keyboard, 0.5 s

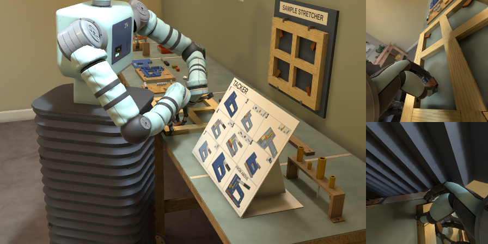R -66 678 1579, 22 95 24, -82 4 57, 38, tips 13 14 105, 18 65 105, 4 65 105. L -12 677 1672, -3 100 2, 72 4 -69, 15, tips 15 -25 104, 19 -53 105, 4 -52 105. Base. Camera 693, 0 37 93, 100 0 0

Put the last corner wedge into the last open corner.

L> d4 w5 x15 thumb 0 -1 -1 index 0 1 -1
